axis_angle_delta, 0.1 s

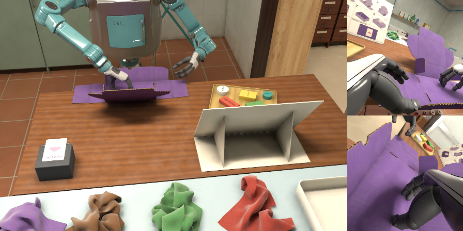R 541 -42 857, 0 0 -100, 29 96 0, 47, tips 15 15 124, 21 78 125, 4 76 125. L 462 230 901, 8 -91 -40, -100 -7 -3, 49, tips 15 -15 125, 21 -79 125, 4 -79 125. Base. Camera 1976 26 1866, -77 10 -63, 13 99 0

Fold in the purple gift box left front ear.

right position: -0.2 -0.3 -1.3; rotation: -0.38 0.77 0.52 0.4; gripper: 3.2; thumb: 0.0 0.5 0.0; index: 0.0 -0.3 0.0; middle: 0.0 -0.1 0.0
left position: -5.1 0.3 -1.6; rotation: -0.27 -0.96 0.00 2.5; gripper: 4.9; thumb: 0.0 0.0 0.0; index: 0.0 0.0 0.0; middle: 0.0 0.1 0.0
